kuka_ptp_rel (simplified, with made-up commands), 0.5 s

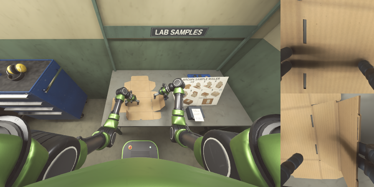R joints 9 11 95 52 -107 96, 523 -180 126, 0 17 -98, 2 -98 -17, 73, tips 0 -45 145, 12 45 146, -12 45 147. L joints -9 9 82 40 -84 98, 517 79 18, 1 0 -100, 2 -100 0, 99, tips 0 56 146, 12 -59 146, -12 -61 146. Torso joints 695. Base. Head 0 58. Camera 100 -1 887, 53 0 -85, 0 -100 0

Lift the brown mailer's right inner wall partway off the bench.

R: PTP_REL {A1 -6.63, A2 -0.10, A3 7.07, A4 -1.49, A5 1.28, A6 7.70}
R: GRIP(71.3)
R: SET_middle({middle_x 0.0, middle_y -1.2, middle_z 0.0})
L: GRIP(99.1)
